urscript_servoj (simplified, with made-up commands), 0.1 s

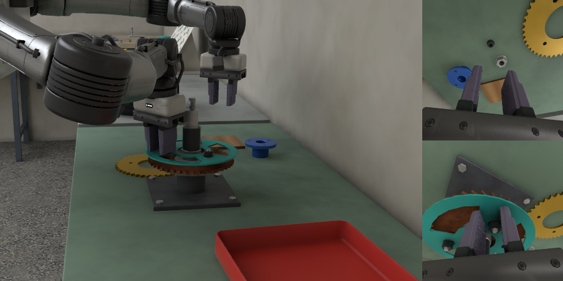R joints 71 46 -86 127 71 -86 33, 398 -157 108, 5 5 -100, -74 68 0, 23. L joints 86 22 -91 93 86 -87 -41, 534 46 162, 0 0 -100, -92 38 0, 30. Torso joints 371. Base. Camera 419 -1238 418, 7 96 -27, 100 -6 3
right: servoj([1.2411, 0.8032, -1.5075, 2.2194, 1.2444, -1.5090, 0.5829])
right: rq_move(192)
left: servoj([1.4974, 0.3771, -1.5950, 1.6149, 1.5009, -1.5217, -0.7207])
left: rq_move(174)
set_torso([0.371])
set_base([0.000, 0.000, 0.0000])

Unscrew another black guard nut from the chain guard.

right: servoj([1.2225, 0.7783, -1.4915, 2.2337, 1.2102, -1.5576, 1.0945])
